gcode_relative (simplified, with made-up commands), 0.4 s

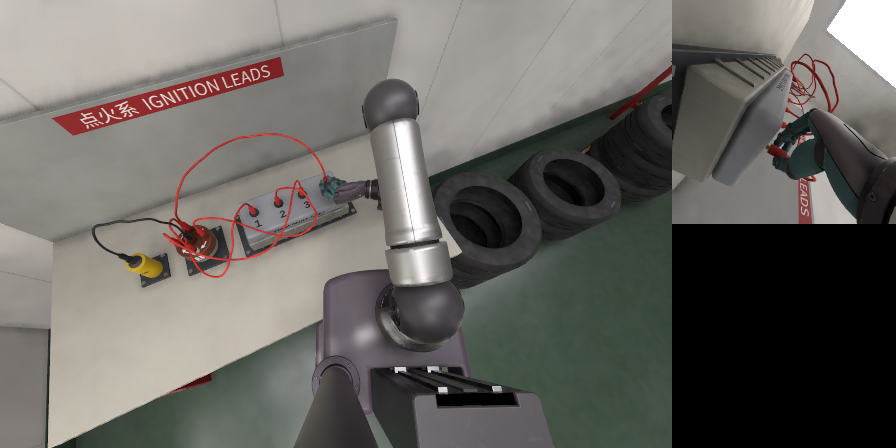R 490 177 136, 70 71 -12, -71 70 -1, 10, tips 15 31 125, 25 57 127, 7 56 125, -10 43 56, -22 42 51. Base. Camera 3 153 837, 43 -1 -90, -2 -100 0

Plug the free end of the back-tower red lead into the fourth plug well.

G91 G1 X1.1 Y-0.6 Z-4.0 A1.3 B2.4 C0.1 S0.0
M100 (thumb) 2.9 14.9 -9.5
M100 (index) -1.7 -6.5 -3.7
M100 (middle) -1.0 -6.4 -3.6
M100 (ring) -0.2 0.5 1.0
